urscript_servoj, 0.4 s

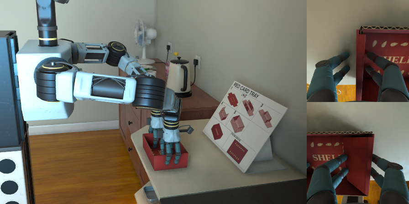R joints 88 22 -113 85 -89 64 -26, 484 -70 42, 0 4 -100, -1 -100 -4, 48, tips 19 -32 131, 19 33 131, -19 33 131, -19 -32 131. L joints 88 27 -119 86 -89 59 -30, 484 120 17, 0 -2 -100, 0 -100 2, 39, tips 18 28 131, 19 -27 131, -19 -27 131, -19 27 131. Torso joints 673. Base. Camera 121 -1181 658, 24 92 -31, 97 -25 3
servoj([1.5274, 0.3785, -1.9776, 1.4761, -1.5577, 1.1096, -0.4610]) # right
rq_move(145) # right
set_thumb([0.019, -0.032, 0.131]) # right
set_index([0.019, 0.033, 0.131]) # right
set_middle([-0.019, 0.033, 0.131]) # right
set_ring([-0.019, -0.032, 0.131]) # right
servoj([1.5415, 0.4688, -2.0817, 1.5061, -1.5565, 1.0257, -0.5292]) # left
rq_move(167) # left
set_thumb([0.018, 0.028, 0.131]) # left
set_index([0.019, -0.027, 0.131]) # left
set_middle([-0.019, -0.027, 0.131]) # left
set_ring([-0.019, 0.027, 0.131]) # left
set_torso([0.673])
set_base([0.000, 0.000, 0.0000])

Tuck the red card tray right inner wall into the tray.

servoj([1.5192, 0.3546, -1.9926, 1.4488, -1.5659, 1.1261, -0.4566]) # right
rq_move(255) # right
set_thumb([0.019, 0.000, 0.120]) # right
set_index([0.019, -0.014, 0.110]) # right
set_middle([-0.019, -0.014, 0.110]) # right
set_ring([-0.019, 0.013, 0.111]) # right
servoj([1.5319, 0.4534, -2.0914, 1.4895, -1.5648, 1.0283, -0.5224]) # left
rq_move(169) # left
set_thumb([0.018, 0.027, 0.132]) # left
set_middle([-0.019, -0.028, 0.131]) # left
set_ring([-0.019, 0.031, 0.132]) # left
set_base([0.000, 0.000, 0.0001])
